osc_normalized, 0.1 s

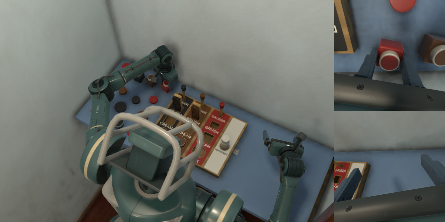R 502 -249 128, 74 40 -55, 35 -92 -19, 110. L 564 307 36, 0 1 -100, 24 97 1, 41. Base. Camera -233 -288 1369, 42 33 -84, 52 -85 -7

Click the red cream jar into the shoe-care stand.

[0.000, 0.000, 0.000, 0.000, 0.000, 0.000, -1.00, -0.013, 0.000, 0.028, 0.000, 0.000, 0.000, 0.49, 0.000, 0.000, 0.000]
